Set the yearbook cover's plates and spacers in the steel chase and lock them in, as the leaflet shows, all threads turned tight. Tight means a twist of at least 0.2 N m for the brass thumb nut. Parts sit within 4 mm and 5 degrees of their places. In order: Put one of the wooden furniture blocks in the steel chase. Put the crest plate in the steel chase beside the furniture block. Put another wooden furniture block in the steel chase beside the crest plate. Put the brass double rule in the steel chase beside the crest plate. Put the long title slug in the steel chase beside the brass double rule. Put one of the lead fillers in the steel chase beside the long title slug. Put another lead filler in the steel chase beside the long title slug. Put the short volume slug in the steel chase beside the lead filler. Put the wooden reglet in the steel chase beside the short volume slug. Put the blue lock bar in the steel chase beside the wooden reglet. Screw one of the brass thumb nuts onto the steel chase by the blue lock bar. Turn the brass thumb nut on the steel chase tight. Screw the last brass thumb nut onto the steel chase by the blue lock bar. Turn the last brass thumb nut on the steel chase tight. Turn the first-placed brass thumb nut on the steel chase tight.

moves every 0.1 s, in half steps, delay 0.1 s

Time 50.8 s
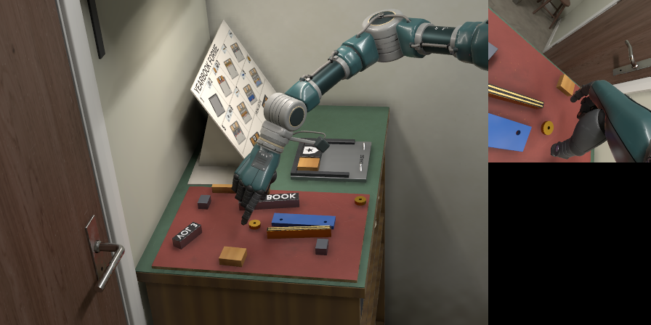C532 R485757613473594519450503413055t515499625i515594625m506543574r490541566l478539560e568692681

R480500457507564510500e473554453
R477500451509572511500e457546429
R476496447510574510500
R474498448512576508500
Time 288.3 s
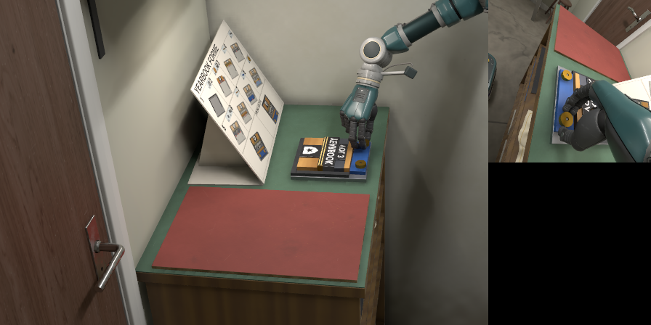C532 R555767693500600500448500415026t515526624i524566625m507568625r490540561l479540555e636677708

Ri500502500r500500502l500500502
Rt500503501i500498501m500496500r500500504l500499504
R500500497501502499500m500495500
R500500497501504499500t501504500i500496500m500495500
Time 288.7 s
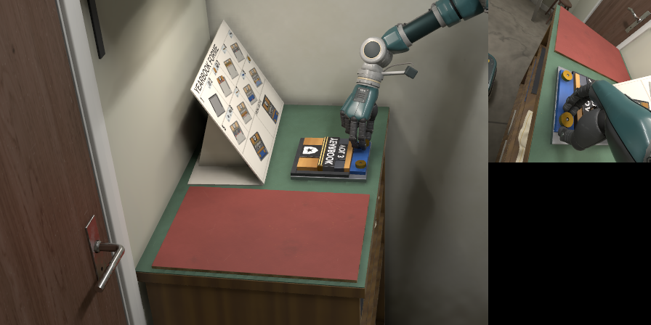C532 R555767693501600501447501415023t515527625i524566625m507565625r491540565l478539559e636677708

R503498497501504501500t500506500i500495500m500495500
R503498497501508501500t500501500i500495500m499500500
R503500497500522500500i500495500
R501500499500540500500t501505499i500499500m500497499
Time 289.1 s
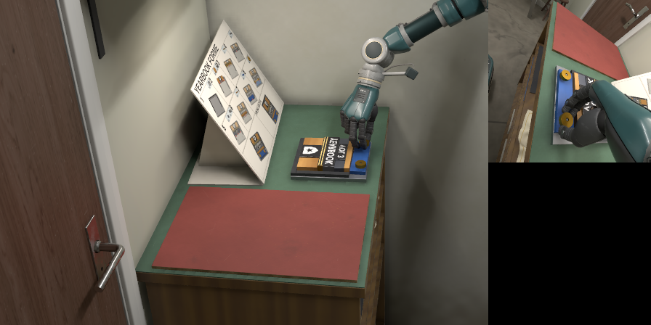C532 R555767693501600501440501420020t514527625i524562626m506564626r490540566l478539560e637676708

R503500497500560500500t502513497i499497499m500494498r500500499l501501498
R503502500500574500500t503519495i499495498m500491497r500500497
R501502499501568501500t503520494i499493497m500490496l501501497
R500500500501556501500t503518494r500500497
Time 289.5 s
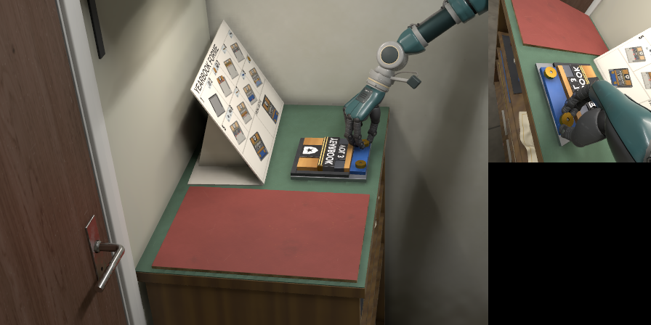C532 R556767693501600501410501456017t514531625i524561625m507564625r491540563l479540558e643670706

R500500500500542500500r500500497l500500498
R500500500500522500500r500500497l500500498
Ri498494498r500500497l500500498
hold
